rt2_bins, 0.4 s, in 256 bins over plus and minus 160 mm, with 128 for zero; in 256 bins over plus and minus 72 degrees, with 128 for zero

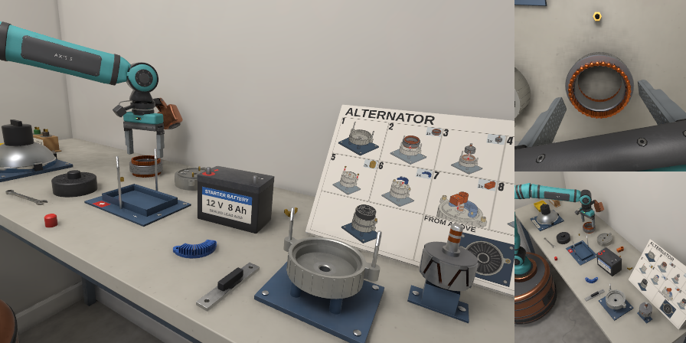R 664 -207 71, 0 0 -100, -45 89 0, 96. Base. Camera 185 -1121 318, 71 65 -29, 68 -73 5

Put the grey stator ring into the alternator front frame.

0 128 128 117 128 128 128 32 128 128 128
